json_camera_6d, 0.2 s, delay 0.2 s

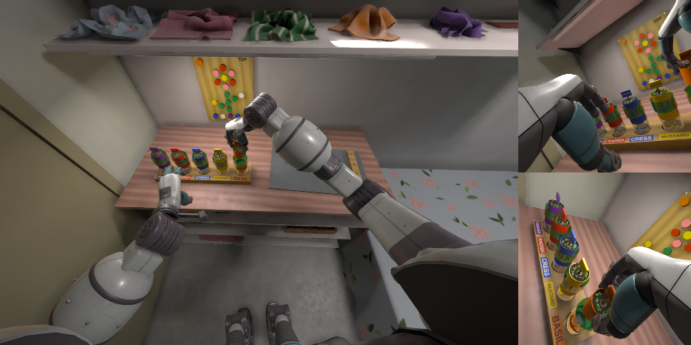R -91 -113 759, 0 61 79, -69 -58 44, 46, tips 22 24 153, 33 90 154, 9 91 155. L -283 53 653, -9 6 99, 37 93 -2, 80, tips 21 -8 153, 33 -107 154, 9 -108 155. Base. Head -8 53. Camera 745, 0 -61 -80
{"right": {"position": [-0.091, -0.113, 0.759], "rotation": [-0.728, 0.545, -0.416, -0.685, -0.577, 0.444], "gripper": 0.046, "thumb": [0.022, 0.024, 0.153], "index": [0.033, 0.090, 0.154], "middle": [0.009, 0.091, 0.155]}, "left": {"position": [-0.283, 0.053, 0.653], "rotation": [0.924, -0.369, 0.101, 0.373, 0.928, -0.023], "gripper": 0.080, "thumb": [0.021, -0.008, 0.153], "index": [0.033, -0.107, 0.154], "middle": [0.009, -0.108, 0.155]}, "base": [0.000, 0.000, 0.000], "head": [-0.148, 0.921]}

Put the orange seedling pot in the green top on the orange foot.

{"right": {"position": [-0.091, -0.110, 0.764], "rotation": [-0.721, 0.551, -0.419, -0.693, -0.566, 0.448], "gripper": 0.031, "thumb": [0.022, 0.032, 0.152], "index": [0.033, 0.087, 0.154], "middle": [0.009, 0.087, 0.154]}, "left": {"position": [-0.284, 0.053, 0.653], "rotation": [0.924, -0.369, 0.101, 0.373, 0.927, -0.023], "gripper": 0.080, "thumb": [0.021, -0.008, 0.153], "index": [0.033, -0.107, 0.154], "middle": [0.009, -0.108, 0.155]}, "base": [0.000, 0.000, 0.000], "head": [-0.147, 0.921]}
